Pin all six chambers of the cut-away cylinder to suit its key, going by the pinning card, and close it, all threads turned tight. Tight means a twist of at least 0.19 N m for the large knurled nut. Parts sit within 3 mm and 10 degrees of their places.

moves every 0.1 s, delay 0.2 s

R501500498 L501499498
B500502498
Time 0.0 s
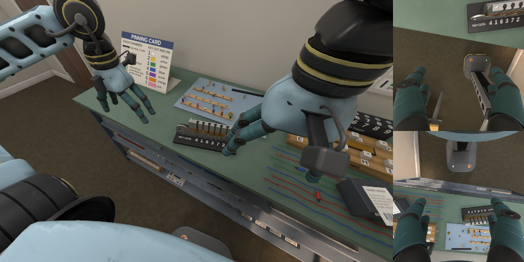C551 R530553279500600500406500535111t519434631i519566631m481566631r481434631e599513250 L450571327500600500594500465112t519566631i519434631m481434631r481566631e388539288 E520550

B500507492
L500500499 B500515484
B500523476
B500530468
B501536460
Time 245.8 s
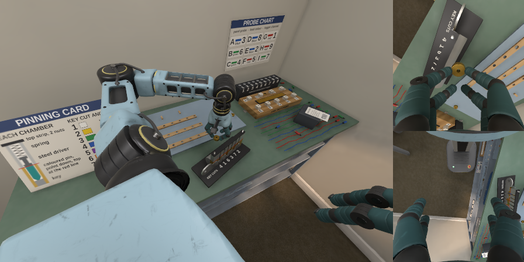C547 R557553250500600500449500586111t519434631i519566631m481566631r481434631e593514184 L524612349504600509409500540021t518518631i519481631m481489629r481513630e446553345 E559547

L500511492499503500500
hold
hold
L499500498
hold
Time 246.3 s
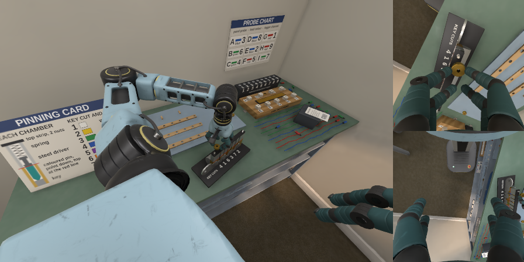C547 R557554250500600500449500586111t519434631i519566631m481566631r481434631e593514184 L525616341504600508412499548021t518518631i519481631m481489629r481513630e447555345 E559547

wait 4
L500499500
hold
hold
hold
L499500498
hold
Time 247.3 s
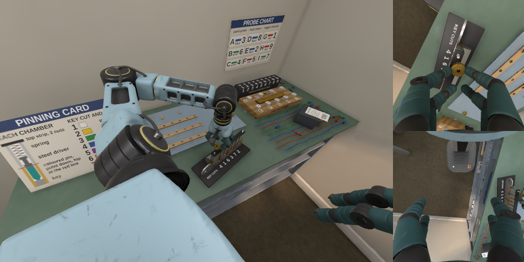C547 R557554250500600500449500586111t519434631i519566631m481566631r481434631e593514184 L525616342504600508412500548021t518518631i519481631m481489629r481513630e447555345 E559547

hold
L497499494
L495499490
L493500487
L493502486
L495503490
L497503494
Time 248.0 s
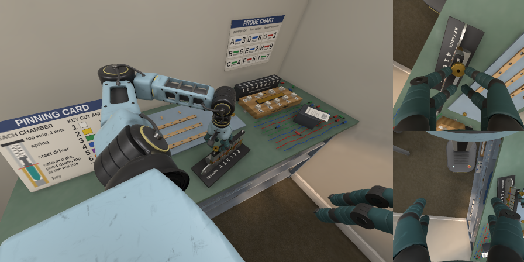C547 R557554250500600500449500586111t519434631i519566631m481566631r481434631e593514184 L524616339504600508412500548021t518518631i519481631m481489629r481513630e446553345 E559547

L499503497
L499503498
L500504498
L500504498
L500504499
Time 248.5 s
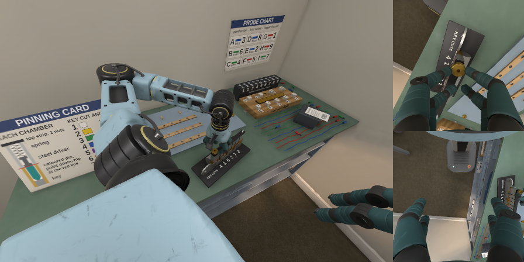C547 R557554250500600500449500586111t519434631i519566631m481566631r481434631e593514184 L522618337504600508412500548021t518518631i519481631m481489629r481513630e445553344 E559547

L499504499
hold
hold
hold
L501500497500512500500t500495498i500508498m500502499r500498499
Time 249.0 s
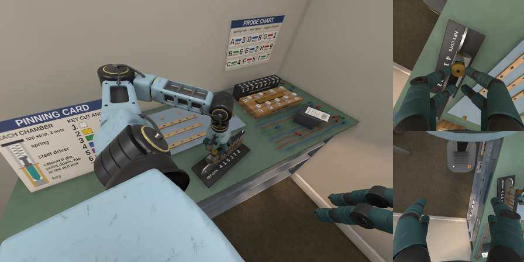C547 R557554250500600500449500586111t519434631i519566631m481566631r481434631e593514184 L522619337504600508412500548020t518518631i519481631m481489629r481513630e446553345 E559547

L502500496500526500500t500492497i500513496m500507497r500493497
L504500493500546500500t500491497i500515495m500508497r500491497
L505500491500561499500t500491497m500507497r500492497
L505500489500571500500r500495498
L503500488500576500500m500503498r500497498
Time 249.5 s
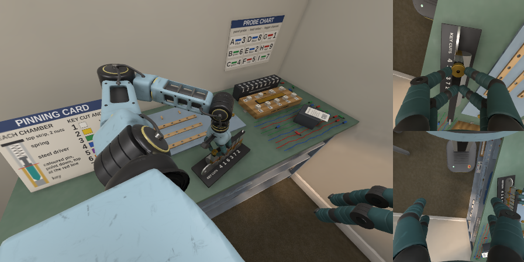C547 R557554250500600500449500586111t519434631i519566631m481566631r481434631e593514184 L523620336506600506431500573019t518517630i519482631m481494627r481507628e446553344 E559547

L501500487500578500500t500492497i500513495m500503499r500498499
L498499486500578500500m500502499
L496499487500578499500
L494499488500578499500m500503499r500497499
L492500490500578500500t500490497i500514495m500504498r500496498
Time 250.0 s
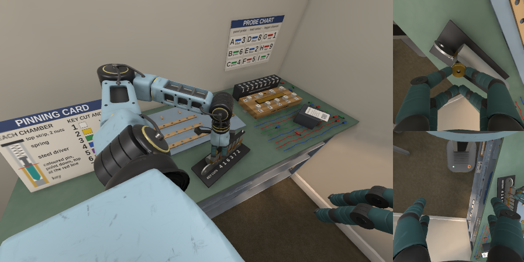C547 R557554250500600500449500586111t519434631i519566631m481566631r481434631e593514184 L524620332508600498528500596019t518518630i519483631m481494627r481507628e445553345 E559547

L490500491500578500500m500505498r500495498
L489500494500578500500
L488499496500578500500m500504498
L488499499500578500500
L488499501500578500500
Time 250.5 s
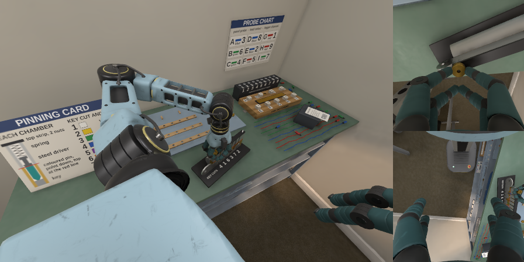C547 R557554250500600500449500586111t519434631i519566631m481566631r481434631e593514184 L521620329502600492598500522019t519518630i519483631m481494627r481507627e446553345 E559547

L489499503500578500500t500491497i500513495r500497498
L490499505500578500500
L492500507500578500500
L494500508500578500500
L496499509500578500500
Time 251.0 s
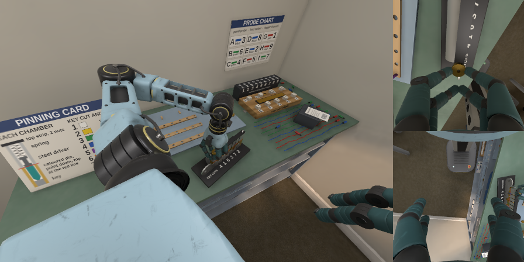C547 R557553250500600500449500586111t519434631i519566631m481566631r481434631e593514184 L517620330494600494566500425019t519518630i519482631m481495627r481507627e446553345 E559547

L498499510500578500500t500490497i500515495r500495499
L501499510501579500500
L503499509501579500500
L506499508501578500500
L508499507500578500500t500492497i500514495m500503499r500497498
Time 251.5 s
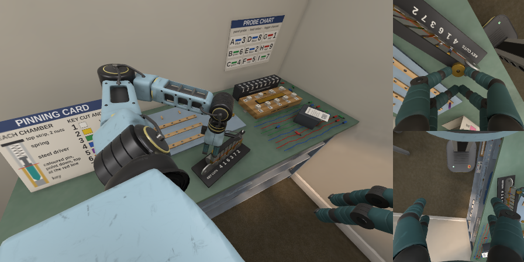C547 R557554250500600500449500586111t519434631i519566631m481566631r481434631e593514184 L516620334492600502476500403019t519517630i519482631m481495627r481507628e446553345 E559547

L509499505500578500500t500493498i500513496m500502500r500498499
L510499503500574500500t500494498i500512496m500501500r500499499
L508499501501555500500
Li500511496m500500499r500500499
Lt499494498r500501500
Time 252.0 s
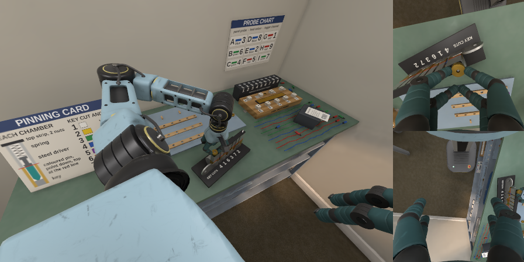C547 R557553250500600500449500586111t519434631i519566631m481566631r481434631e593514184 L519620338499600508401500483019t519517631i519482631m481494628r481508628e446553344 E559547

Lr500499500
Lt500492497i500513495m500502499r500497499
Li500514495m500504499r500496499
Lt500494498i500511496m500503499r500497499
Lt500498500i500503499m500501500r500499500
L499499498t500501500i500499500m500498500r500502500
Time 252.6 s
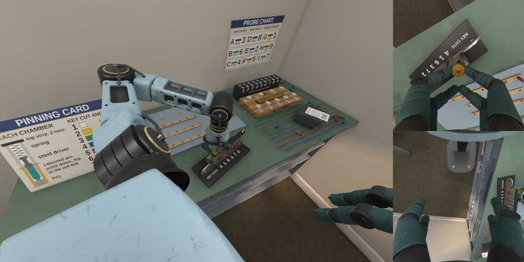C547 R557553250500600500449500586111t519434631i519566631m481566631r481434631e593514184 L520620338500600509400500501020t519518631i519481631m481494628r481508628e446553345 E559547

L499499498500501500500t500503500i500497500m500496500r500504500
Lt500505500i500495500m500494500r500506500
hold
Lt500501500i500498500m500492501r500507501
Lt499500500m500491502r500508502
L499500499500498500500m500492503r500507503
L498499499500487500500t500501500m500494502r500506502
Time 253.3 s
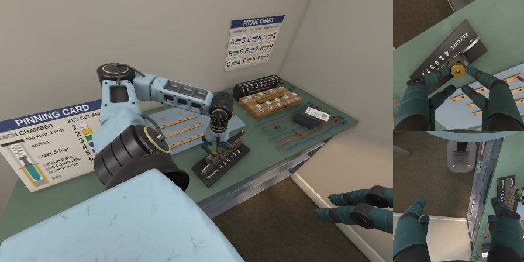C547 R557554250500600500449500586111t519434631i519566631m481566631r481434631e593514184 L520620338500600508400500502030t519523631i519477631m481486628r481515628e446553345 E559547

L496498498500473500500m500496502
L493498496500454500500
L491498495500438500500
L490499493500427500500m500499500
L491499491500422500500r500501500
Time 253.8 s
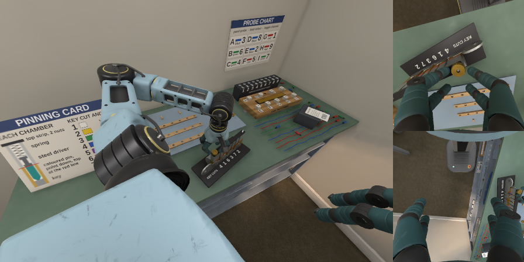C547 R557554250500600500449500586111t519434631i519566631m481566631r481434631e593514184 L519619337497600508404500471030t519523631i519477631m481478631r481522631e446553345 E559547

L493499489500420500500
L495499488500419500500
L497499487500419500500
L499500487500419500500
L502500487500420500500
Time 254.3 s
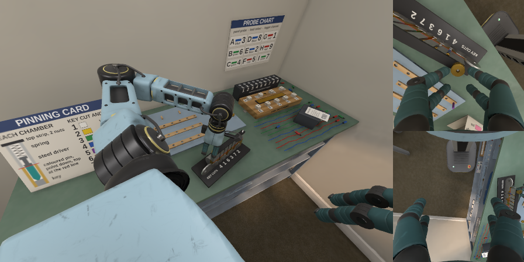C547 R557554250500600500449500586111t519434631i519566631m481566631r481434631e593514184 L516619334492600502480500402030t519523631i519477631m481477631r481523631e446553345 E559547

L505499488500420500500
L507499490500419500500
L509499492500419500500
L510499494499419500500
L511499496499419500500
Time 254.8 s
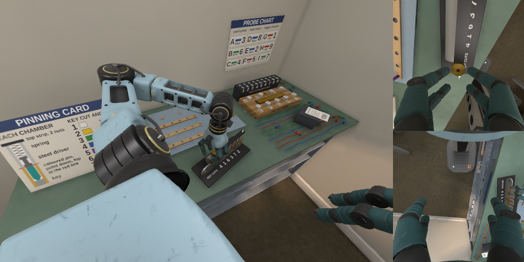C547 R557554250500600500449500586111t519434631i519566631m481566631r481434631e593514184 L517619330495600494579500438030t519523631i519477631m481477631r481523631e446553345 E559547

L511499498500419500500
L511499501500420500500
L510499503500420500500
L509499506500420500500
L507500508500419500500
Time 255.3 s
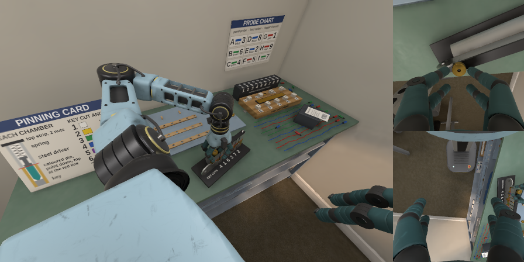C547 R557554250500600500449500586111t519434631i519566631m481566631r481434631e593514184 L522619329503600492590500543030t519523631i519477631m481477631r481523631e446552345 E559547

L505500509500419500500
L502500510500419499500
L500499510500419499500
L497500510500419500500
L495500509500423500500
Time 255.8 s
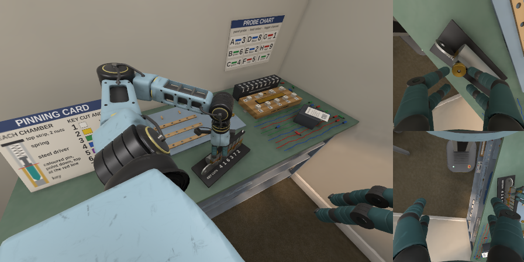C547 R557554250500600500449500586111t519434631i519566631m481566631r481434631e593514184 L525619333508600500502500600030t519523631i519477631m481477631r481523631e446552345 E559547

L495501506500444500500
L497500503
L499500500500487500500
hold
hold
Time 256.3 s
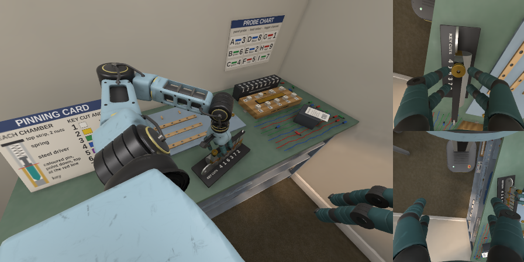C547 R557554250500600500449500586111t519434631i519566631m481566631r481434631e593514184 L523620336506600506430500572030t519523631i519477631m481477631r481523631e446552344 E559547

hold
Lt500495500i500505500m500505500r500496500
hold
Lt500495500i500505500m500505500r500496500
L499499499t500500501i500505500m500504500r500496500
Lt500499500i500501500m500501500r500500501
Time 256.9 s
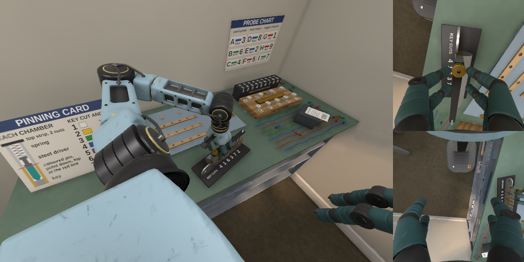C547 R557554250500600500449500586111t519434631i519566631m481566631r481434631e593514184 L523620336506600506428500569024t519520631i519480631m481480631r481521631e446553345 E559547

Lt500492497i500512496m500511496r500490497
Lt500484493i500522490m500521490r500480491
Lt500483493i500525488m500522489r500477489
L500499498500502500500t500486494i500523489m500512493r500487493
L501499497501512500500t500486495i500523490m500508496r500491496
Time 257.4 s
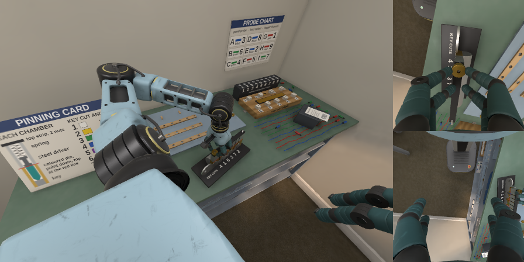C547 R557554250500600500449500586111t519434631i519566631m481566631r481434631e593514184 L523620336506600506428500569019t519518631i519483631m481492628r481510628e446552345 E559547

L502499495501526500500i500521491m500507497r500492497
L503499493500546500500t500487495r500493497
L503499490500562500500t500487496i500520492m500506498
L502499488500573500500t500488496i500519492r500494497
L500499487500578500500i500518493m500505498r500495498
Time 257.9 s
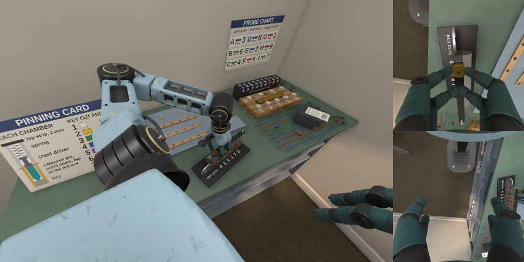C547 R557553250500600500449500586111t519434631i519566631m481566631r481434631e593514184 L524620336507600505440500580018t519517630i519483631m481495626r481507627e446552345 E559547

L498499487500580500500t500489496i500517493m500504498r500496498
L496499488500580499500i500516494m500504499
L493499489500580499500t500490497m500503499r500497499
L491499490500580499500
L489499492501580500500i500515495r500497499
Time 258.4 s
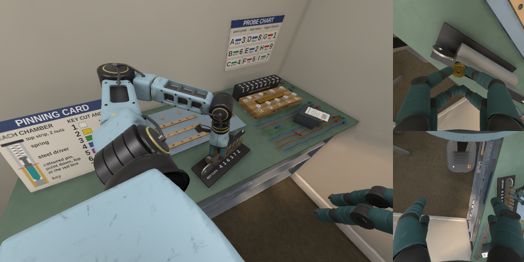C547 R557554250500600500449500586111t519434631i519566631m481566631r481434631e593514184 L524620331507600496545500589019t519518631i519483631m481495627r481507627e446552344 E559547

L488499494501580500500t500490497m500502499r500497499
L488499497500580500500t500491497i500514495r500498499
L488499499500581500500i500513495m500501499
L488499502500581500500r500499499
L489499504500581500500t499492498m500501500
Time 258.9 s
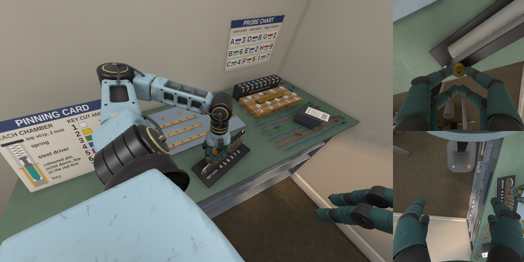C547 R557554250500600500449500586111t519434631i519566631m481566631r481434631e593514184 L520620329500600492600500501019t519518631i519483631m481494627r481508628e445552344 E559547

L491499506500580500500i500512496r500499500
L493499508501580500500m500501500
L495500509501580500500
L497500510501581500500
L500499510500581501500t500493498i500511496m500499500r500501500
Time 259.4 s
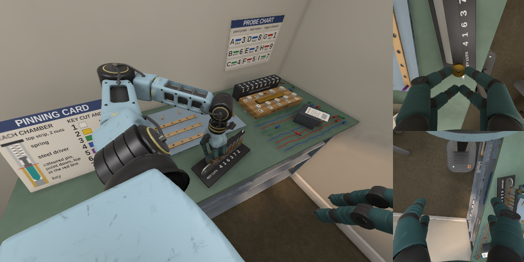C547 R557554250500600500449500586111t519434631i519566631m481566631r481434631e593514184 L516620331493600496546500411019t519518631i519482631m481494628r481508628e446552344 E559547

L503499510500581501500t500494498i500510496m500498501
L505499509501580500500m500497501r500502501
L507500507501580500500t500495499i500510497
L509500505501580500500t500495498m500499500r500501500
L510500503500576500500
